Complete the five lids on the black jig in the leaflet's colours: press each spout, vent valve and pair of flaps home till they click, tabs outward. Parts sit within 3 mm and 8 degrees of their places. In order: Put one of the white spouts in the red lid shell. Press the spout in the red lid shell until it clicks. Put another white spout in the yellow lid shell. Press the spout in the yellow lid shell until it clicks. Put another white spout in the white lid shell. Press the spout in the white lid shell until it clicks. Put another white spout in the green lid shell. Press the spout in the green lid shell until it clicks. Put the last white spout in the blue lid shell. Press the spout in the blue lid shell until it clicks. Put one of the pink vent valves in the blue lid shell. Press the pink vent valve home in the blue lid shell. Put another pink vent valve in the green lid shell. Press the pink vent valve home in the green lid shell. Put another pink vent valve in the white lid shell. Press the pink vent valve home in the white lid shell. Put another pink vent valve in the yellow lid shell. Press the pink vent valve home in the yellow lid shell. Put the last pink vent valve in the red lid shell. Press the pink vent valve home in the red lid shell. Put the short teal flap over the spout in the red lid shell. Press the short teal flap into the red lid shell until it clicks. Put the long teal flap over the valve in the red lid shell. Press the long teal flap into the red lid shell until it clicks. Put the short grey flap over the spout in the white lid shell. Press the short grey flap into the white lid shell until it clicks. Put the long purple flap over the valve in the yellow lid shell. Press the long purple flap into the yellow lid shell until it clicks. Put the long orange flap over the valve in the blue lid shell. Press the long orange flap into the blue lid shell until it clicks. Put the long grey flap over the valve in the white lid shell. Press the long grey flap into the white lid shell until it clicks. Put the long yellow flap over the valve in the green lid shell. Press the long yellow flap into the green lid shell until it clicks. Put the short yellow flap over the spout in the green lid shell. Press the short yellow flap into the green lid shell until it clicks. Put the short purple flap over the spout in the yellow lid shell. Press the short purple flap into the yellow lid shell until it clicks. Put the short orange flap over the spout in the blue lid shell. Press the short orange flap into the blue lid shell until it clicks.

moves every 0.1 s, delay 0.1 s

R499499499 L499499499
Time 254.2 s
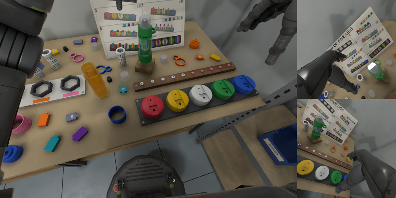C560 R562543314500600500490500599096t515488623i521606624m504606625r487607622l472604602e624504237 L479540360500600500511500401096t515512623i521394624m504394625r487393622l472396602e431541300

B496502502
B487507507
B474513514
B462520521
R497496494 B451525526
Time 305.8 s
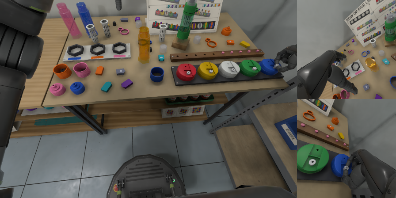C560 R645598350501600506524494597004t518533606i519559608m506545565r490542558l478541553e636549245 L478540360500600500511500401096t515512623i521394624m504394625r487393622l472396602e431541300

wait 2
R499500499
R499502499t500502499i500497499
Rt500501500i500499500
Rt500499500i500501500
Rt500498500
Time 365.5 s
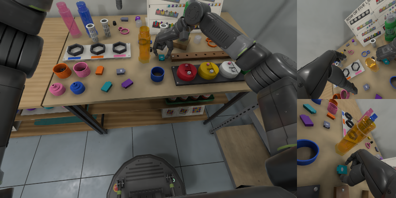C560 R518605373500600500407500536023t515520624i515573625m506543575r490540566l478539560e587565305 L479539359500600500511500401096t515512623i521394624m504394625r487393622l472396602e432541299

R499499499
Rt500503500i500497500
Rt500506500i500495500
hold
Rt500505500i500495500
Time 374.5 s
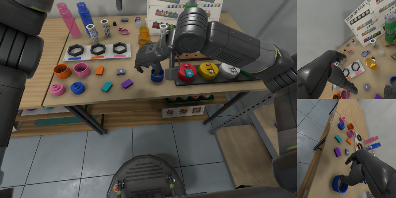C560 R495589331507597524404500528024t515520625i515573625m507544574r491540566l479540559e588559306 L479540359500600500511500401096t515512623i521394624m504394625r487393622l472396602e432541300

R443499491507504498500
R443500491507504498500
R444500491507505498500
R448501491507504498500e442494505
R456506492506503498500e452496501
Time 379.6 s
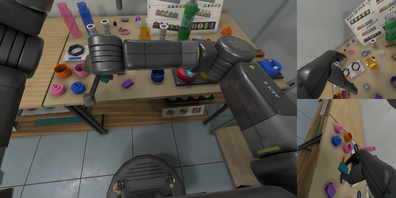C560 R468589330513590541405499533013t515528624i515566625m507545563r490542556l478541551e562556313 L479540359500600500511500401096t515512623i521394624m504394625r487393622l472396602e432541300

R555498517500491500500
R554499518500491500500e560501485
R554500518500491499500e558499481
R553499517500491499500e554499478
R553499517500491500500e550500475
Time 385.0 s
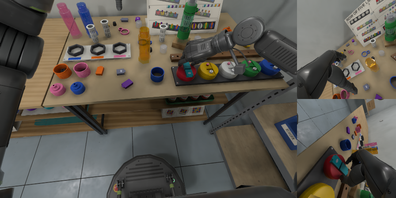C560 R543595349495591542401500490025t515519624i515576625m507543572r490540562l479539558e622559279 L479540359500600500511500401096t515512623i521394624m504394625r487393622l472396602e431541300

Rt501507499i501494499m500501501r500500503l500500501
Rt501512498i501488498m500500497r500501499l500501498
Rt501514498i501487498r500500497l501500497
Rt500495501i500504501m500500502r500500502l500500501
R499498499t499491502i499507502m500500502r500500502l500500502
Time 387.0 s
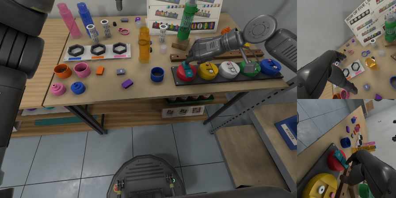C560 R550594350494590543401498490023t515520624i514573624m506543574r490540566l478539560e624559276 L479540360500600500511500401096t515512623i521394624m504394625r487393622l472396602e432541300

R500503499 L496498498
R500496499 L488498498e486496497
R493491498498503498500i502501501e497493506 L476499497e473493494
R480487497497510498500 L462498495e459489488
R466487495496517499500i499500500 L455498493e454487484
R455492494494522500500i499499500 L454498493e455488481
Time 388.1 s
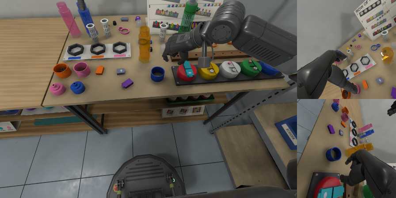C560 R522589346511596524409500542023t515520624i515573626m506543574r490540566l478539560e607555295 L454539356500600500511500401096t515512623i521394624m504394625r487393622l472396602e407536291

R451498494494527505500
R451498494494527505500
R451499494494527506500
R451499494495527507500e447498521
R452499494496527507500
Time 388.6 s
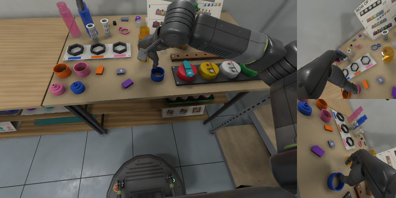C560 R498589343511599508438500578023t515520624i515573626m506543574r490540566l478539560e582555309 L454539356500600500511500401096t515512623i521394624m504394625r487393622l472396602e407536290

R452498496497526507500 L500499499
R453499499497525507500
R461502506498521506500
R477506518499513504500
R491510523
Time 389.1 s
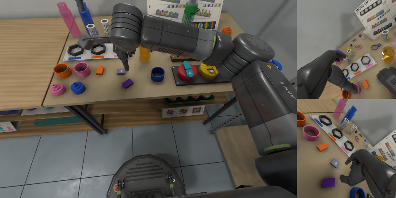C560 R475590344501600500475500597023t515520624i515573626m506543574r490540566l478539560e558556313 L454540357500600500511500401096t515512623i521394624m504394625r487393622l472396602e408536291

R499512515e497504500
R501511505
R501506500
hold
hold
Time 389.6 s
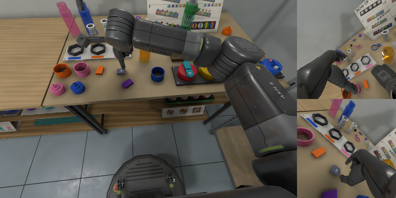C560 R474595349500600500477500597023t515520624i515573626m506543574r490540566l478539560e557557313 L454540356500600500511500401096t515512623i521394624m504394625r487393622l472396602e407536291

hold
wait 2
R502499499 L501498499
L501498498
R502499499 L502498498
hold
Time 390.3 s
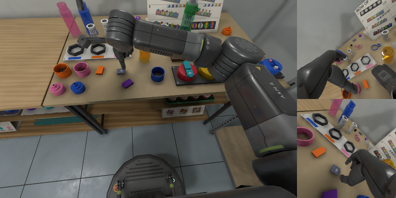C560 R474595349500600500477500597023t515520624i515573626m506543574r490540566l478539560e558558313 L454539356500600500511500401096t515512623i521394624m504394625r487393622l472396602e407536291

hold
hold
R497504498500502500500
R494510497500504500500
R492518496500504500500
R492521497500504500500
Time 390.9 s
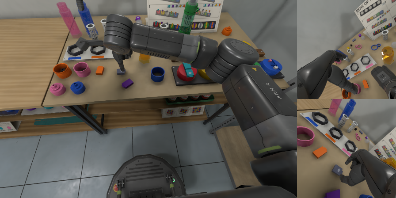C560 R472599349500600500481500598023t515520624i515573626m506543574r490540566l478539560e555560313 L454539356500600500511500401096t515512623i521394624m504394625r487393622l472396602e408536291

R494519497500503501500
R498513498
R501506499
hold
R501499499
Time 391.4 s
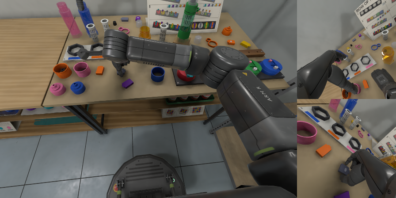C560 R470605348500600500483500599023t515520624i515573626m506543574r490540566l478539560e553563312 L454539356500600500511500401096t515512623i521394624m504394625r487393622l472396602e407536291

Rt500503500i500496500
Rt500505500i500494500
Rt500505500i500493500
Rt500505500i500493500
Rt500504500i500493500
Rt500501500i500497499
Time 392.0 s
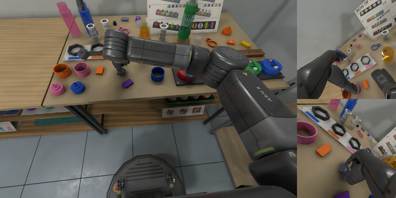C560 R470605348500600500483500599015t515526625i515567626m506543575r490540566l478539560e553563312 L454539356500600500511500401096t515512623i521394624m504394625r487393622l472396602e407536291

Rt500506498i500492497m500500499r500500499l501500499
Rt501512497i502488496m500500497r500500497l501500497
Rt501516496i502486496
Rm500500497r500500497l501500497
Ri502486496m500500497r500500497l500500498
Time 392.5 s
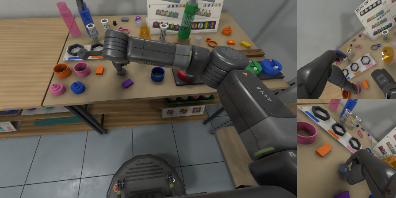C560 R470605348500600500483500599013t515526624i515565625m506543572r490540563l479539557e553564312 L454539356500600500511500401096t515512623i521394624m504394625r487393622l472396602e407536291

Rm500500497r500500497l500500498
Rm500500497r500500497l500500498
hold
R501494499m500500497r500501497l500501498 L496499499
R501487499 L489499498
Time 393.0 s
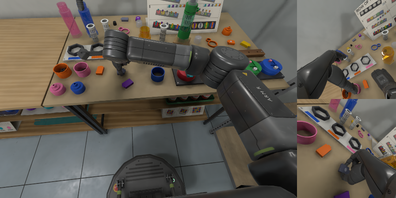C560 R470605348500600500483500599013t515526624i515565625m507544567r490540559l479540554e553563312 L454539356500600500511500401096t515512623i521394624m504394625r487393622l472396602e407536290

R501474499m500500497l500501498e499484502 L477498496
R502460500500501499500 L464498495
R514457500501506500500m500501498r499501499l500501499 L456498494
R533471499500513500500 L457499494
R550486500500519500500 L467499495
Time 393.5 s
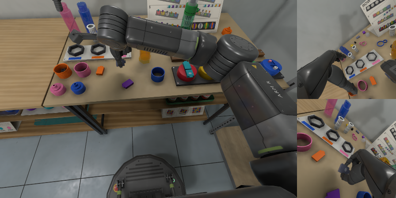C560 R476590348500600500492500600013t515526624i515565625m507544564r490541557l478541552e557555313 L437539355500600500511500401096t515512623i521394624m504394625r487393622l472396602e397539284

R557494501500522500500m500501499r500502499l500500499e532498498 L478499497
R559498503500524500500e533499497 L488499498
R558499505499524500500e533493496
R556499509499523499500e533482495 L499499499
R554497516500522499500e530477494
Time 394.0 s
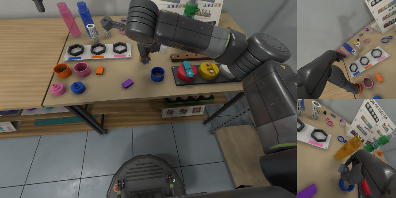C560 R504588351500600500531500595014t515526624i515565625m507545563r490543556l478541551e574552311 L429540354500600500511500401096t515512623i521394624m504394625r487393622l472396602e393540282

R552496523500521500500e526485493
R549495530499519500500
R545494534499517500500
R543494536500517499500
R543494537501517499500
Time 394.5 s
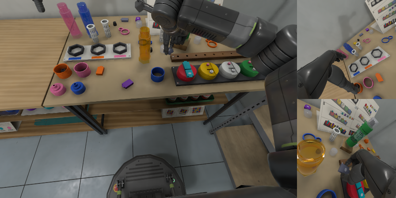C560 R528586366500600499560501580014t515526624i515565625m507545563r490543556l478541551e583548309 L429540354500600500511500401096t515512623i521394624m504394625r487393622l472396602e393540282

R543493536501517499500
R540494533501515500500e497494501
R535495530501514500500e494493502
R528495524501511500500
R519497516500507500500
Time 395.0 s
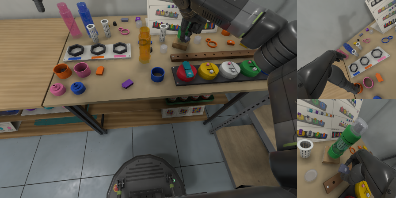C560 R547584383500600500579501562014t515526624i515565625m507545563r490543556l478541551e581545309 L429539354500600500511500401096t515512623i521394624m504394625r487393622l472396602e393540282

R510497508500504500500
R504498502
hold
R500499499501500499500
hold
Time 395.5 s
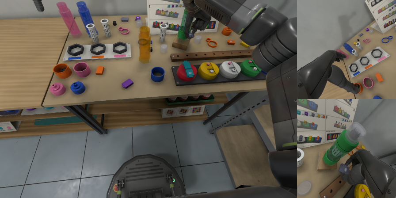C560 R550583385500600500581500559014t515526624i515565625m507545563r490543556l478541551e580545310 L429539354500600500511500401096t515512623i521394624m504394625r487393622l472396602e393539282

hold
hold
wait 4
B500502497
B498506486
B496513471
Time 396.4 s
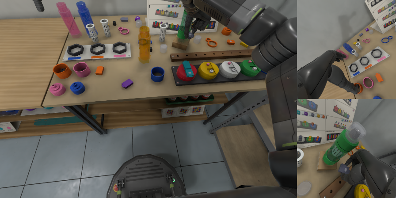C560 R549583385500600500581500559014t515526624i515565625m507545563r490543556l478541551e580545309 L429539354500600500511500401096t515512623i521394624m504394625r487393622l472396602e393539281

B495519456
Rt502515496 B494525444
B493530434
R499499499 B493534426
B493535424
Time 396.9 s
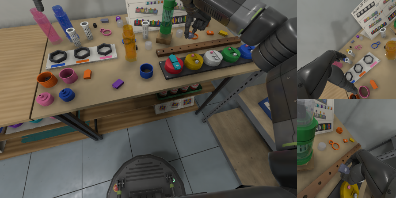C560 R549583385500600500581500559013t515527624i515565625m507545563r490543556l478541551e580545310 L429539354500600500511500401096t515512623i521394624m504394625r487393622l472396602e393540282

B493534424
B493532427
B493530433
B494525445
B495519457
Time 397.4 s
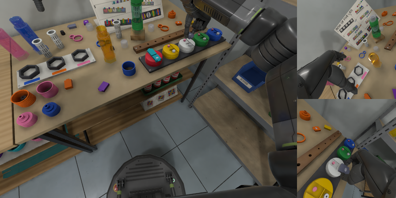C560 R549583385500600500581500559013t515527624i515565625m507545563r490543556l478541551e580545310 L429539354500600500511500401096t515512623i521394624m504394625r487393622l472396602e393540282

B497513471
B498506486
hold
hold
hold
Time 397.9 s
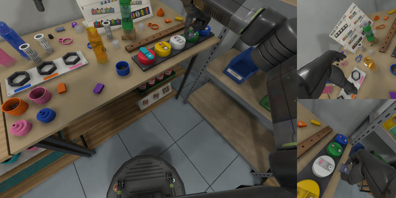C560 R549583385500600500581500559013t515527624i515565625m507545563r490543556l478541551e580545309 L429539354500600500511500401096t515512623i521394624m504394625r487393622l472396602e393539281

hold
hold
R500504499
R499509499
R499511499
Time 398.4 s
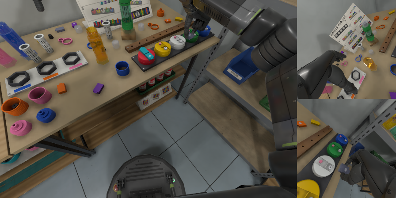C560 R549585385500600500581500559013t515527624i515565625m507545563r490543556l478541551e580546310 L429539354500600500511500401096t515512623i521394624m504394625r487393622l472396602e393540282

R499509499
R500505499
hold
R500499498
hold
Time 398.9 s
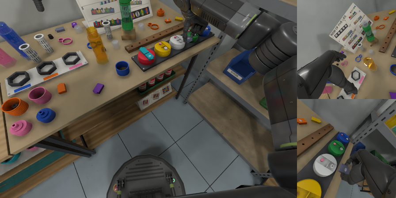C560 R549588385500600500581500559013t515527624i515565625m507545563r490543556l478541551e580547310 L429539354500600500511500401096t515512623i521394624m504394625r487393622l472396602e393539281

R500499499
R498500503
R493501510500501501500
R489502514
R489502514
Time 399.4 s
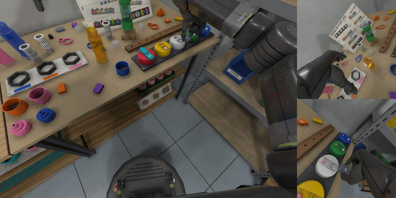C560 R546589388499600500581501558013t515527624i515565625m507545563r490543556l478541551e575547311 L429539354500600500511500401096t515512623i521394624m504394625r487393622l472396602e393539282

R492504510
R497507504
R500510500
R501511499
R501508499
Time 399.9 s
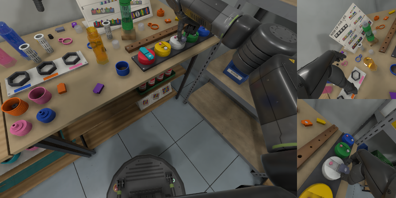C560 R544593391500600500581500558013t515527624i515565625m507545563r490543556l478541551e571550312 L429539354500600500511500401096t515512623i521394624m504394625r487393622l472396602e393539281

R501505499
R500502499
R499501500
R499500501t501508498i501493498
Rt500501500i501500500
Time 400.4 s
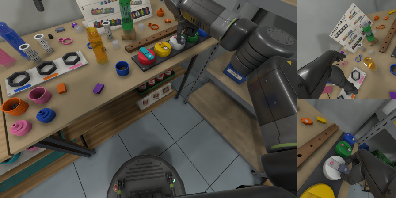C560 R544595392500600500581500558014t516526624i515565625m507545563r490543556l478541551e570550312 L429539354500600500511500401096t515512623i521394624m504394625r487393622l472396602e393539282

Rt500499500i500501500
Rt500499500i500502500
Rt500498500i500502500
Rt500498500i500503500
Rt500494500i500508500m500499504r500498504l500499503
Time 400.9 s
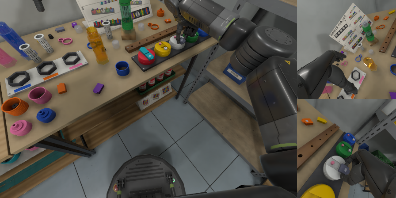C560 R544595392500600500581500558018t515523624i516567625m507545563r490543556l478541551e570550312 L429539354500600500511500401096t515512623i521394624m504394625r487393622l472396602e393540282

Rt500494500i499509500m500498507r500499504
Rt500494500i499508500m500498507r500498507l501498506
Ri499506500m500500506l501499504
Rt500499500m500500505r500500503
Rt500504500i500500501r500500503l501500503
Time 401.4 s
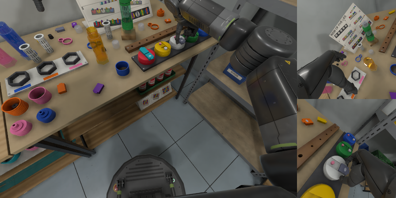C560 R544595392500600500581500558028t515517624i515576625m507544572r490541563l478539557e570550312 L429539354500600500511500401096t515512623i521394624m504394625r487393622l472396602e393540282

Rt500510499i501493500m500500501r500500501l501500502
Rt501514498i502487498m500500497r500500498l500500499
Rt501514497i502485497l500500497
Rt499494501i499503501m500500502r500500502l500500501
Rt499491501i498507501r500500502l500500502
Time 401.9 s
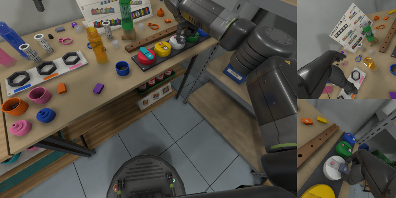C560 R544595392500600500581500558014t515527623i516568624m507543572r490541563l479539557e570550312 L429539354500600500511500401096t515512623i521394624m504394625r487393622l472396602e393539282

R500494499t499490501i498508501m500500502r500500502
R501487499t500497500i499507500r500500501l500500501
R497484497i500502500
R490489492t501502500i501499500
R485495489i501497500
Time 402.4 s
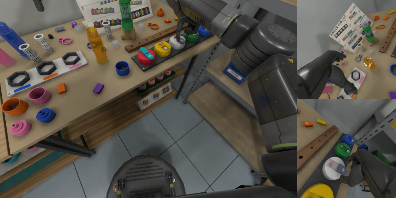C560 R542591391500600500581500558025t515519624i515575625m507543574r490541566l478539559e570549312 L429539354500600500511500401096t515512623i521394624m504394625r487393622l472396602e393539281

R486500490t500501500e495498501
R492504494i500499500
R497506497
R500509498
R501509499
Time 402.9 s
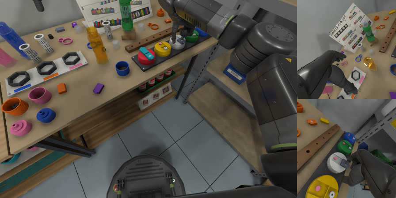C560 R538593388500600500581500558023t515520624i515573625m507543574r490541566l478539559e569549312 L429539354500600500511500401096t515512623i521394624m504394625r487393622l472396602e393540282

R501509499
hold
hold
hold
hold
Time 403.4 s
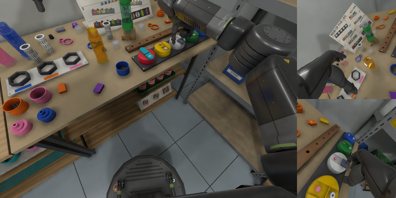C560 R538593389500600502582499558023t515520624i515573625m507543574r490541566l478539559e569550313 L429540354500600500511500401096t515512623i521394624m504394625r487393622l472396602e393540282

R500500499i500501501
R499493497
R490489492500493502500
R481487485502485503500
R472490478503478504500
R467495475503474504500e520502495
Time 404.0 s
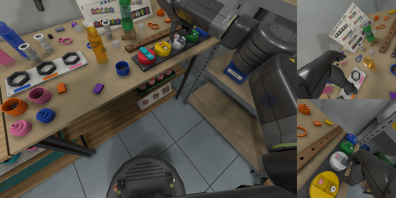C560 R533589385498600502573500568023t515520624i515574626m507543574r490541566l478539559e574549311 L429539354500600500511500401096t515512623i521394624m504394625r487393622l472396602e393539281

R464499475503472504500e517503496
R463500476503472505500e515504496
R464500476502472505500
R464498476502472506500
R464499475501472506500
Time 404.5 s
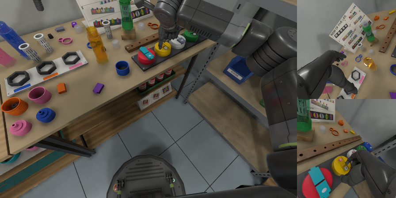C560 R512589372487599504528500596023t515520624i515574626m507543574r490541566l478539559e582551309 L429539354500600500511500401096t515512623i521394624m504394625r487393622l472396602e393539281

R465500475500473506500
R464499476500473506500
R463499476500472506500e499506500
R463499477499472506500e496505501
R464499477499472506500e493506502
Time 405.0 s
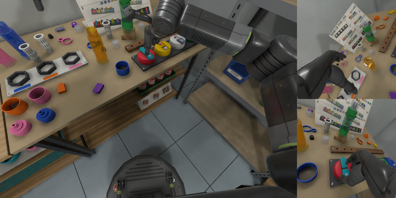C560 R495589361479598496485500599023t515520624i515574626m507543574r490541566l478539559e582554309 L429539354500600500511500401096t515512623i521394624m504394625r487393622l472396602e393539282

R464499477498472506500
R464500477498472505500
R463499477497472505500
R463499477497473505500
R463499477496473505500
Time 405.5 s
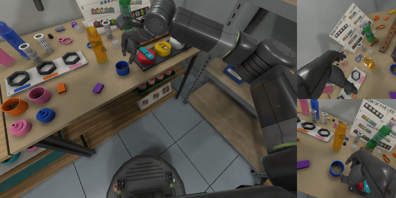C560 R476589349476595481440501580023t515520624i515574626m507543574r490541566l478539559e574558311 L429539354500600500511500401096t515512623i521394624m504394625r487393622l472396602e393539282

R463499477496472504500
R462500477496472504500
R463500478496473503500
R468504480496476502500
R474509483497480502500
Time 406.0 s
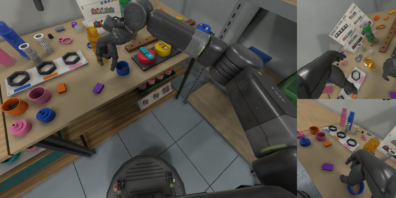C560 R456589336485591462408501539023t515520624i515574626m507543574r490541566l478539559e554562312 L429539354500600500511500401096t515512623i521394624m504394625r487393622l472396602e393539282

R485513489498488501500e477506497
R495513495e491504498
R501508499500499500500
hold
hold
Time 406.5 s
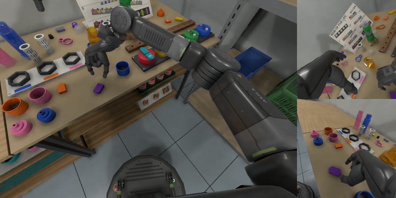C560 R452595333489590459404501528023t515520624i515574626m507543574r490541566l478539559e548565311 L430539354500600500511500401096t515512623i521394624m504394625r487393622l472396602e393539282

hold
R499504492
R498509486501501501500
R497516480
R497519479
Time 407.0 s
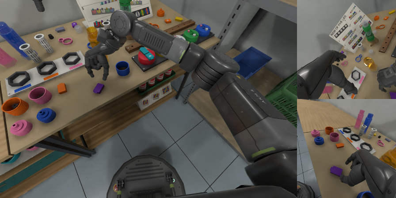C560 R451598330488591460404500529023t515520624i515574626m507543574r490541566l478539559e550568311 L430539354500600500511500401096t515512623i521394624m504394625r487393622l472396602e393540282

R497520484
R499516493
R501508498
R501502499
hold
